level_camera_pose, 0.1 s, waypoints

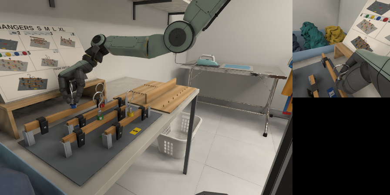R -291 238 596, 9 89 -44, -99 2 -16, 1, tips 20 40 149, 22 68 150, 8 53 78, -13 51 70. Base. Camera 346, 1 36 93, 100 -2 0
R427559399509589456401502484001t500500500i500500500m500500500r500500500 B500500500

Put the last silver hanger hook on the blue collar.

R427561399509589456401503484000t501506499i501494498m500501499
